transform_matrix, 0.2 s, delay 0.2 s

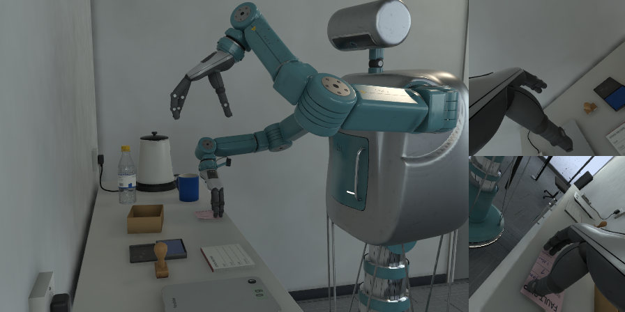R 427 -353 21, 0 2 -100, -1 100 2, 66, tips 15 6 124, 21 88 126, 4 87 125. L 547 99 383, 0 0 -100, -100 0 0, 96, tips 15 12 123, 21 -106 124, 4 -106 125. Camera 719 1109 454, -23 -96 -16, -97 24 0
right matrix: -1.000 -0.006 0.000 0.427 -0.006 1.000 0.017 -0.353 0.000 0.017 -1.000 0.021; gripper: 0.066; thumb: 0.015 0.006 0.124; index: 0.021 0.088 0.126; middle: 0.004 0.087 0.125
left matrix: 0.000 -1.000 0.001 0.547 -1.000 0.000 0.001 0.099 -0.001 -0.001 -1.000 0.383; gripper: 0.096; thumb: 0.015 0.012 0.123; index: 0.021 -0.106 0.124; middle: 0.004 -0.106 0.125

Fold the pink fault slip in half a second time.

right matrix: -1.000 -0.005 0.001 0.427 -0.005 1.000 0.016 -0.352 -0.001 0.016 -1.000 0.012; gripper: 0.065; thumb: 0.016 0.007 0.124; index: 0.021 0.087 0.126; middle: 0.004 0.086 0.125
